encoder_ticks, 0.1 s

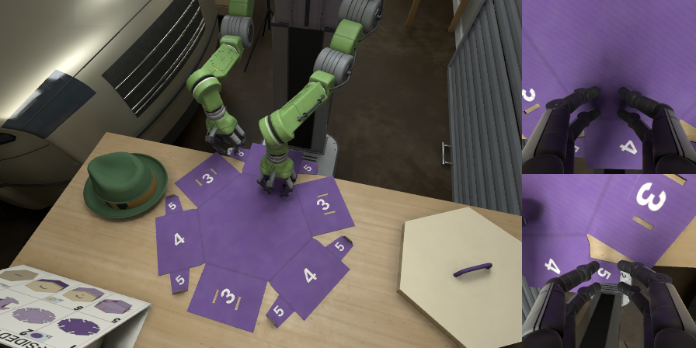R joints -2 -28 68 62 148 124 -129, 456 -140 48, 4 19 -98, 0 -98 -19, 24, tips 18 -20 147, 18 20 147, -18 20 147, -18 -20 147. L joints -19 12 31 58 137 120 -113, 561 43 30, 8 1 -100, -1 -100 -1, 24, tips 18 20 147, 18 -20 147, -18 -20 147, -18 20 147. Torso joints 752. Base. Camera 1042 181 868, -52 -20 -83, -27 96 -6
2031,1734,2821,2757,3731,3459,577,24,18,-20,147,18,20,147,-18,20,147,-18,-20,147,1835,2189,2398,2711,3611,3410,763,24,18,20,147,18,-20,147,-18,-20,147,-18,20,147,752,0,0,2048

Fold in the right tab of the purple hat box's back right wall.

2110,1665,2852,2781,3748,3502,485,24,18,-21,147,18,21,147,-18,20,147,-18,-21,147,1836,2195,2368,2710,3644,3354,795,24,18,20,147,18,-20,147,-18,-19,147,-18,20,147,752,0,0,2048
